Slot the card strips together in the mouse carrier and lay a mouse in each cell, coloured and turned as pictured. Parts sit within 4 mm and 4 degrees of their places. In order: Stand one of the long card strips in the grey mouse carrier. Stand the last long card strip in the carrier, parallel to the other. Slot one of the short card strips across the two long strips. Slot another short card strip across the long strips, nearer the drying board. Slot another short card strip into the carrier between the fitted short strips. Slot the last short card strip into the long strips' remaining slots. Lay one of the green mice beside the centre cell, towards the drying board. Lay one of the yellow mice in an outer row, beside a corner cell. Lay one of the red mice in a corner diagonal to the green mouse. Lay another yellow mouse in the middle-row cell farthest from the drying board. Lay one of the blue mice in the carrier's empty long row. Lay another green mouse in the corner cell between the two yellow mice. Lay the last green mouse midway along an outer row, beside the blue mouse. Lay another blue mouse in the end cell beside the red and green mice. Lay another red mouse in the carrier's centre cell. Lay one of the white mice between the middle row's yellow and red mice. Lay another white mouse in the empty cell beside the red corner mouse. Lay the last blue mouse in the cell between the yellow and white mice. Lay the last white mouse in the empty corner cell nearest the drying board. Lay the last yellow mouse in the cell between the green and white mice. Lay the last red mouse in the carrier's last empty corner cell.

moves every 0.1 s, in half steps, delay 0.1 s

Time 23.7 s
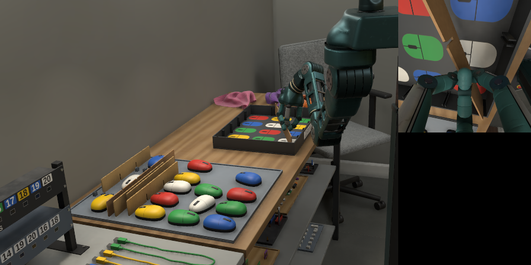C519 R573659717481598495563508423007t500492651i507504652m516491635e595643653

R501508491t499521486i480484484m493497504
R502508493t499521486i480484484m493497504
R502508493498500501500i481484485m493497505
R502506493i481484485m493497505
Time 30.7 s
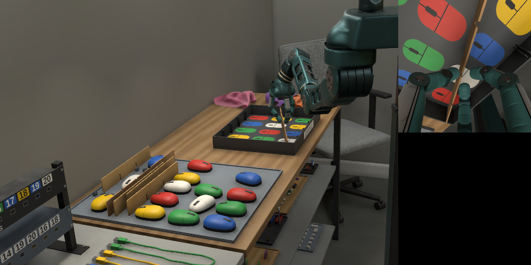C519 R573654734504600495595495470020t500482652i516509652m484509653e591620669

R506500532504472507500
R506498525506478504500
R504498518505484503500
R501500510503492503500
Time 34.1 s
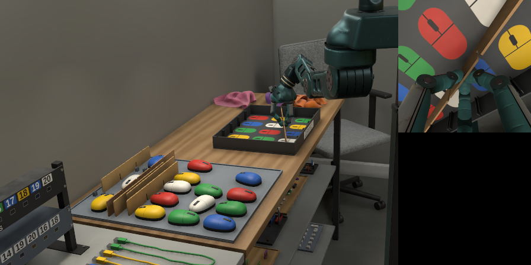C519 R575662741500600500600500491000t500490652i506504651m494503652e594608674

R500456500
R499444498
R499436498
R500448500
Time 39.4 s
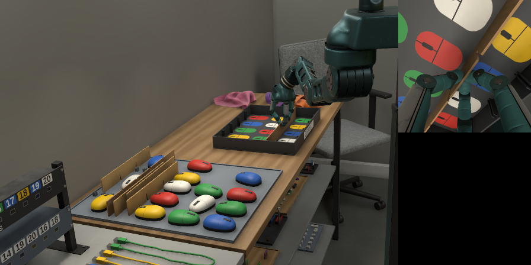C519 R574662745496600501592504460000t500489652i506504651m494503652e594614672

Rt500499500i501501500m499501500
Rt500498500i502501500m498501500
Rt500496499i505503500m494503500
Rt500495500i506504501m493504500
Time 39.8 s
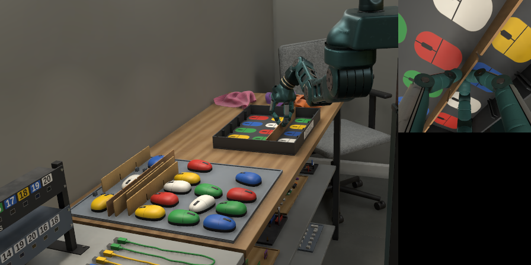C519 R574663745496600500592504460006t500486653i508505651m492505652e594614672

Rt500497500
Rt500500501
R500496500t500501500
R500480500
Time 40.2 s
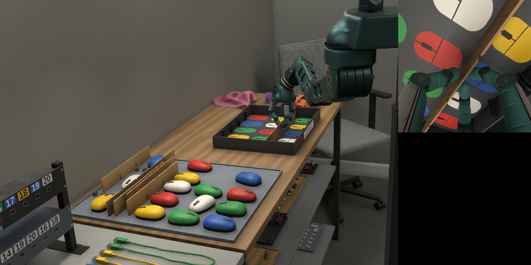C519 R574663745496600500592503460017t500483653i514508652m486508652e594614672

R500466500
R500472500
hold
hold
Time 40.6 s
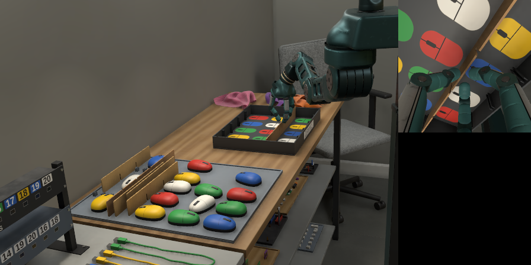C519 R574658745496600500592504460017t500484652i514508652m485508652e594612672

hold
R500496500
R500486500e500486500
R500478500e500476500
R500482500e500480500
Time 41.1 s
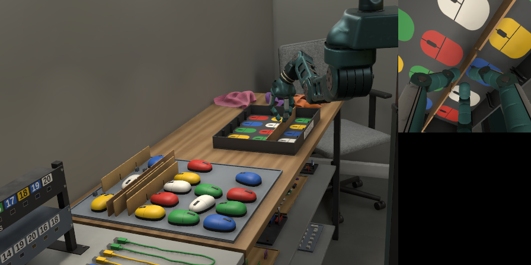C519 R574657745496600500592503460017t500484652i514508652m485508652e594611673

R501494497e500494500
hold
R500500500
hold
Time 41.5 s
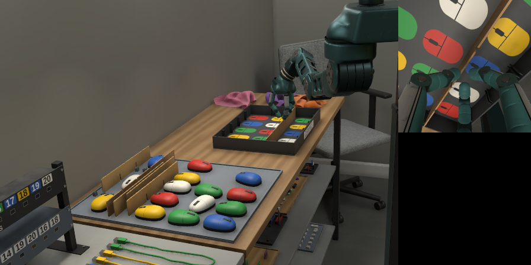C519 R574654745496600500592503460017t500484652i514508652m485508652e594609672

hold
B498500503
B488500516
B475499534
R504498499 B465498549
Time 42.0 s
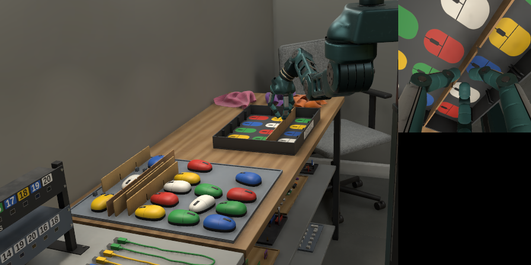C519 R573655744497600500592503462017t500484652i514508652m485508652e594609672

R506496498 B463498551
R501498497 B468499543
B479499528
R494504502 B490500508
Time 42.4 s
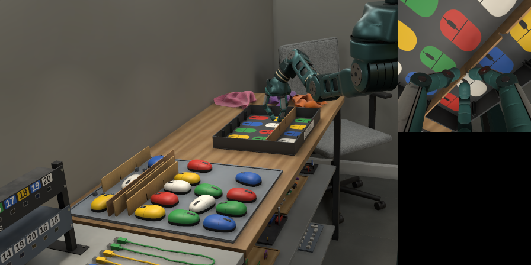C519 R567654735496600500597504475017t500484652i514508652m485508652e598609668

B490500487
B480501468
R509498501 B466501453
R518496503 B456502442
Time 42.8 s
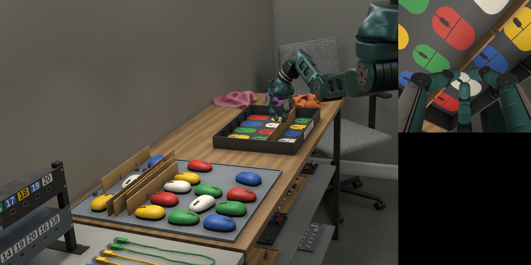C519 R574655737497600500596503473017t500484652i514508652m485508652e606609669

R513498502 B450503435
B450503433
B453503439
B460502448
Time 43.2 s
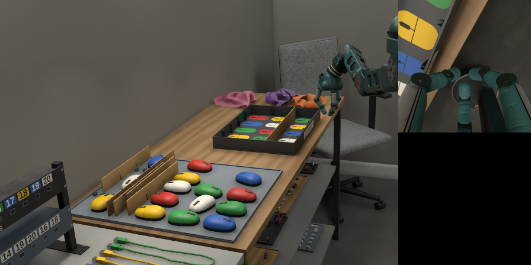C519 R633654747496600501588504453017t500484652i514508652m485508652e651608673

B470501461
R496500499 B482501477
B495500490
R487500500 B508500490
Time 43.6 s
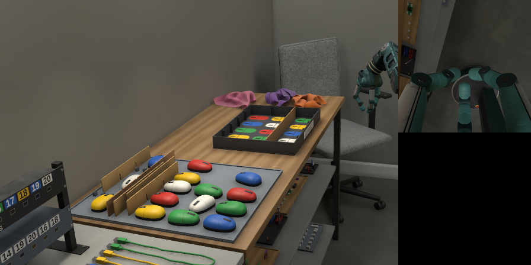C519 R660654747496600501583504445017t500484652i514508652m485508652e666608672

B520500477
R498502501 B529499461
B537498447
B544498438
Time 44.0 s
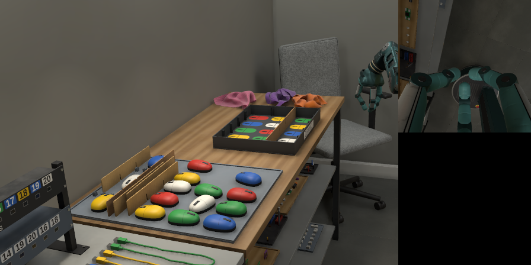C519 R662654749497600501580504439017t500484652i514508652m485508652e664609674

R501500502 B550497432
B553497428
B553497428
B551497430
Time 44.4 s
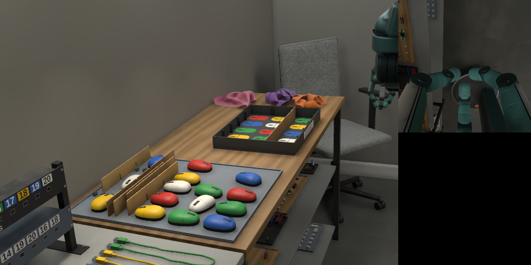C519 R676654755497600502566504425017t500484652i514508652m485508652e663609682

B547497435
B541498444
B533498456
B523499467
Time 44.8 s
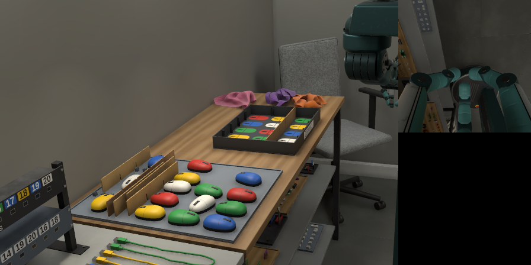C519 R690654759497600502548503412017t500484652i514508652m485508652e662609690

B513499483
R499498498
hold
hold
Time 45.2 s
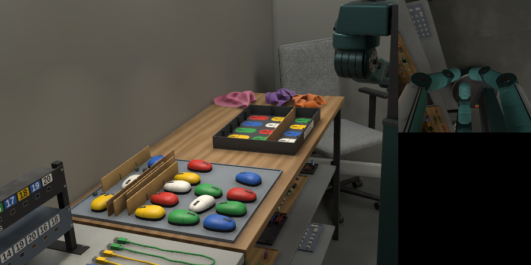C519 R693654760497600503544503410017t500484652i514508652m485508652e662609692

hold
hold
R479500507500490500500 B500500500
R456502512498478501500
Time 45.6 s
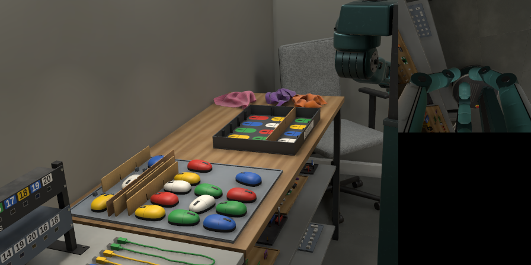C519 R693654759497600503544503410017t500484652i514508652m485508652e662609692

R427502521497466499500
R406502526497456499500
R378502531497444499500
R358502535499434498500
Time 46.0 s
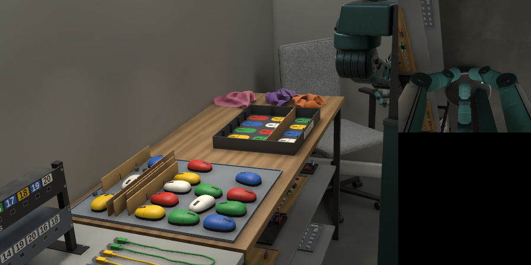C519 R679655764498600501564502424017t500484652i514508652m485508652e656609696

R349502534503428497500
R350500532505428496500
R350498530508426498500
R347494528511424496500
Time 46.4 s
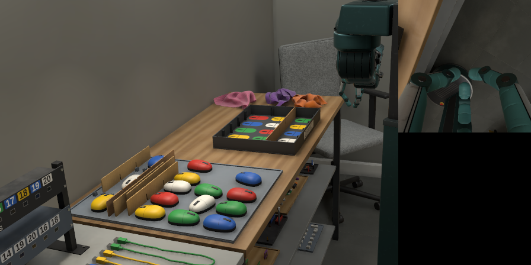C519 R647655771500600502594500466017t500484652i514508652m485508652e640609704

R349494526515424493500
R350494523518422492500
R354492524522422491500
R360492522525422488500
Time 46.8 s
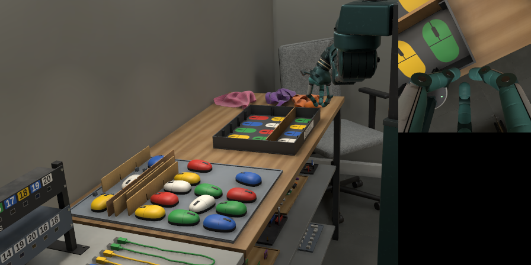C519 R614654778501599513597495524017t500484652i514508652m485508652e622606709

R370490519529424486500
R377490517529424486500
R383490515531424484500
R390490510530424482500
